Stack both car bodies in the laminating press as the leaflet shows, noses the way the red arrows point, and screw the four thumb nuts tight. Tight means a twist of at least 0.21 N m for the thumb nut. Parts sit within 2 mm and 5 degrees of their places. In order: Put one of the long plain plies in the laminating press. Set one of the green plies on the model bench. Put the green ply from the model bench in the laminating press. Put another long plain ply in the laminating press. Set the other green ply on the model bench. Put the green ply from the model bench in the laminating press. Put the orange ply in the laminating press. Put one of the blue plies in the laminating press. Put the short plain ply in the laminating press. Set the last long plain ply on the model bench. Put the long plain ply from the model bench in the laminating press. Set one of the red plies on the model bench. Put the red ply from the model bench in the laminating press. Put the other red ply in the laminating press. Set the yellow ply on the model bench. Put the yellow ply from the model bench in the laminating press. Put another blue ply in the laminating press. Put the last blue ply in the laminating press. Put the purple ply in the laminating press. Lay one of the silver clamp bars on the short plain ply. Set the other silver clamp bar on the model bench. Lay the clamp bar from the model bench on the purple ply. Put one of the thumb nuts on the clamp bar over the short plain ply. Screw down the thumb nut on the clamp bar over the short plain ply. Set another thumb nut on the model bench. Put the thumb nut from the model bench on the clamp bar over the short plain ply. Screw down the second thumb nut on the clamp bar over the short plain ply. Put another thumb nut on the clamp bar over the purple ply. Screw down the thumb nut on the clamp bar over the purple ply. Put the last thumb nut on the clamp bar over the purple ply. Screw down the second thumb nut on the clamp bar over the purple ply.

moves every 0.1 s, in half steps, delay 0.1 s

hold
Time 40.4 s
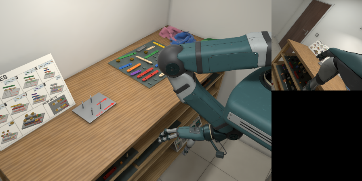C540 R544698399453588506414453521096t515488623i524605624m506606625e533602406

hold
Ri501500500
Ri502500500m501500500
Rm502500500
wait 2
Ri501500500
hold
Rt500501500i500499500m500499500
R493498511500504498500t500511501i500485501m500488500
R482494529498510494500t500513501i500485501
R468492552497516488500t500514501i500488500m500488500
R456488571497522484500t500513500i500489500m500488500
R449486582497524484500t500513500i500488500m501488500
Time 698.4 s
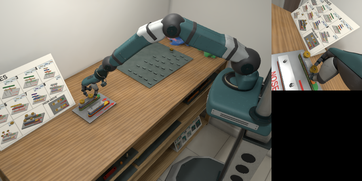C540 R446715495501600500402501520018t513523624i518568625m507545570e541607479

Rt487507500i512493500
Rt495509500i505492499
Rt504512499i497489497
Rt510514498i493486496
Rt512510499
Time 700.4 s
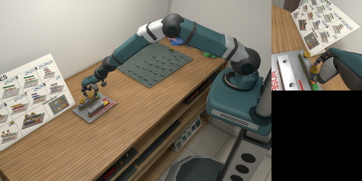C540 R446715495501600500402501520017t511524624i521567625m507545570e541607479

Rt491508500i508493500
Rt500510499i500490498
Rt509513498i494487496
Rt511514498i492486495
Rt513508500i494489497
Rt513508499i494489496
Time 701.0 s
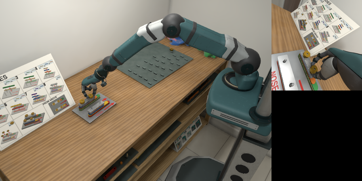C540 R446715495501600500402501520003t501534624i528559625m507545570e541607479

Ri494489496
Rt514509497i493489495
Rt515510497i493489495
Rt516511497i494489495
Ri495488495
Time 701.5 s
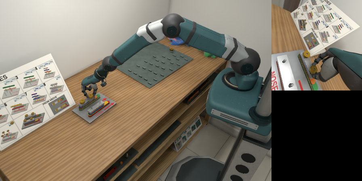C540 R446716495501600500402501520007t503531623i523561625m507545570e541607479

Rt516513497i496488496
hold
Rt508498500i497503500
Rt507495500i497505500
Rt505495500i499505500
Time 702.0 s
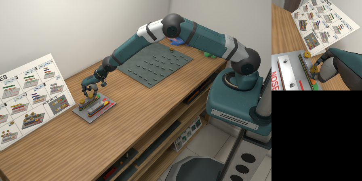C540 R446715494501600500402501520015t513525625i516566626m507545570e541607479

Rt497498500i505502500
Rt489502500i511498500
Rt485506500i514494500
Rt489508499i511493499
Rt497509500i503492499
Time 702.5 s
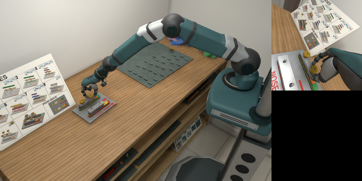C540 R446715495501600500402501520011t501528624i530563625m507545570e541607479

Rt506512499i496489497
R500500500t510514498i492486496
Rt512509499i493489497
hold
Rt513509499
Rt513510498i494489495
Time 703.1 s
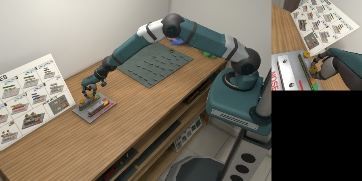C540 R446715495501600500402501520005t502532624i527560626m507545570e541607479

Rt514511497i494489495
Rt515511497i494489495
Rt515512496i495488495
Rt513514496i495488495
hold
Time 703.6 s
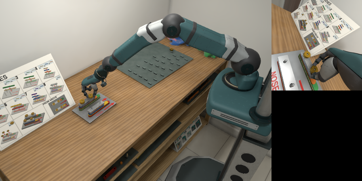C540 R446716494501600500402501520009t508529624i521562625m507545570e541607479

Rt507499500i495502500
Rt507496500i497505500
Rt506495500i498505500
Rt500498500i503503500
Rt492500500i509500500
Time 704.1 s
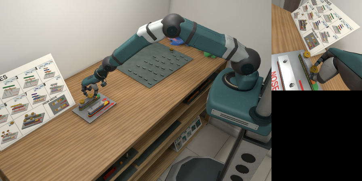C540 R446715495501600500402501520018t515524624i516568625m507545570e541607479

Rt486505500i514496500
Rt486507500i513493500
Rt493508499i506492499
Rt502511499i498490498
Rt509514498i493487496
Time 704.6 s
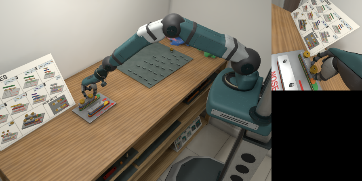C540 R446715495501600500402501520005t500532624i530559625m507545570e541607479

Rt511514498i493487496
Rt512509500i494489497
Rt513508499i494490496
Rt514509498i494490495
Rt514510497i493489495
Rt515510497
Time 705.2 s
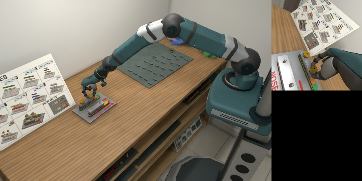C540 R446715495501600500402501520005t502532624i526560625m507545570e541607479

Rt515511497i494489496
Rt516512497i495488496
hold
Rt512515496
Rt507497500i497503500
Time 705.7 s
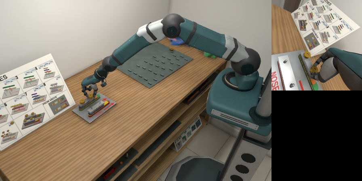C540 R446715494501600500402501520010t508529624i518563625m507545570e541607479

Rt507495500i497506500
Rt505496500i500505500
Rt495499500i506502500
Rt488503500i512498500
Rt486506500i514494500
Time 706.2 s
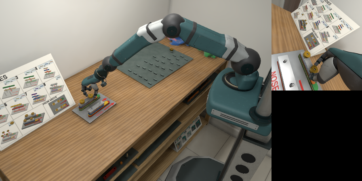C540 R446715494501600500402501520018t513524624i518568626m507545570e541607479

Rt490508500i509493499
Rt499509500i502491499
Rt507513499i495488497
Rt511514498i493486496
Rt512509499i493489496
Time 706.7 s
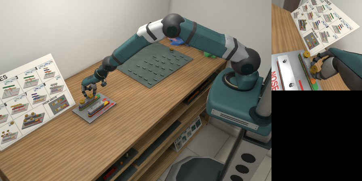C540 R446715495501600500402501520003t501534624i529558625m507545570e541607479

hold
Rt513509499
Rt514510497i494490495
Rt515510497i493490495
Rt515511496i493489495
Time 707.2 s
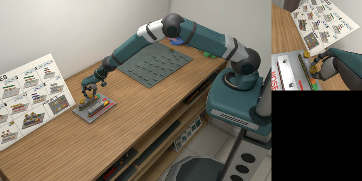C540 R446716495501600500402501520006t503532624i525560625m507545570e541607479

Rt515512497i494488496
Rt514513496
Ri497487496
Rt508498500i497502500
Rt507496500i498505499
